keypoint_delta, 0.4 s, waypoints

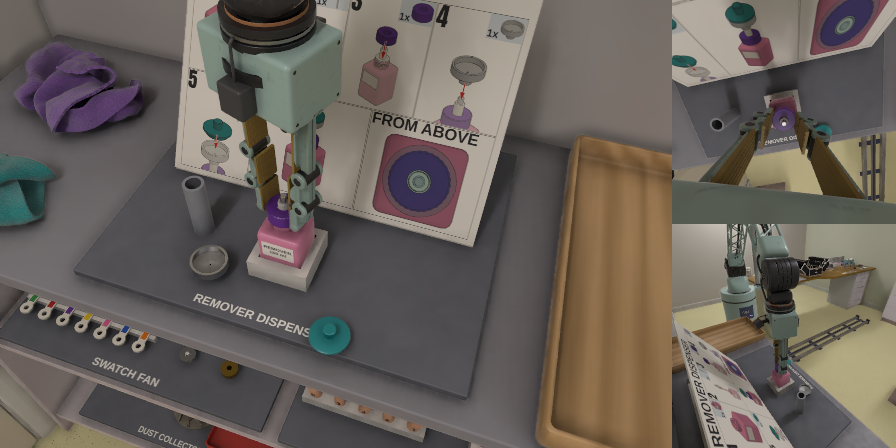R -60 526 484, 0 100 0, 78 0 -63, 43. Camera 668, 1 76 65, 100 -1 0

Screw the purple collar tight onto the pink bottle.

R499502500539499515463499485
